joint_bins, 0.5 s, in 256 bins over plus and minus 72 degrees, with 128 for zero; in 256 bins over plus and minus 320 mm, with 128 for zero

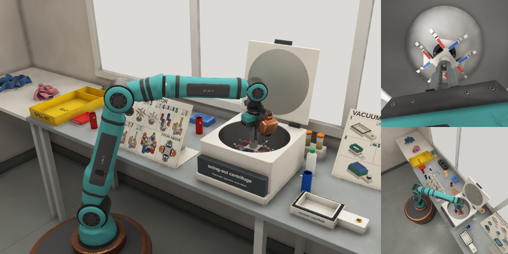R joints 42 13 81 0 86 62, 606 -493 987, 0 1 -100, 97 -24 0, 12. Base. Camera -587 -1414 1773, 60 67 -44, 73 -68 -3

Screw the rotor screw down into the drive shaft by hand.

128 128 128 128 127 234 0 128 128 128
